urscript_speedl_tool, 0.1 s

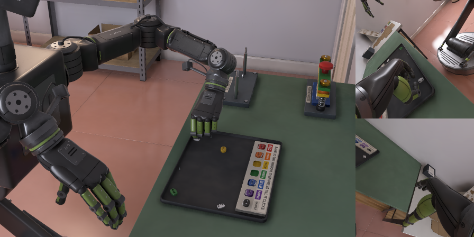R -153 577 658, 0 100 0, 94 0 -33, 96, tips 15 -12 123, 21 106 124, 4 106 125, -13 107 122, -28 104 102. L 68 770 1176, 0 100 -3, 44 2 90, 4, tips 18 -33 105, 18 -59 106, 6 -43 73, -10 -41 65, -21 -39 59. Base. Camera 789, 0 52 86, 100 0 0

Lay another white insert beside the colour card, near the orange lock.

speedl(in_tool([0.000, 0.000, 0.000, 0.00, 0.00, 0.00]), a=5) # right
rq_move(0) # right
set_thumb([0.000, 0.000, 0.000]) # right
set_index([0.000, 0.000, 0.000]) # right
set_middle([0.000, 0.000, 0.000]) # right
set_ring([0.000, 0.000, 0.000]) # right
set_little([0.000, 0.000, 0.000]) # right
speedl(in_tool([0.000, 0.000, 0.000, 0.00, 0.00, 0.00]), a=5) # left
rq_move(240) # left
set_thumb([0.000, 0.000, 0.000]) # left
set_index([0.000, 0.000, 0.000]) # left
set_middle([0.000, 0.000, 0.000]) # left
set_ring([0.000, 0.000, 0.000]) # left
set_little([0.000, 0.000, 0.000]) # left
set_base([0.000, 0.000, 0.00])
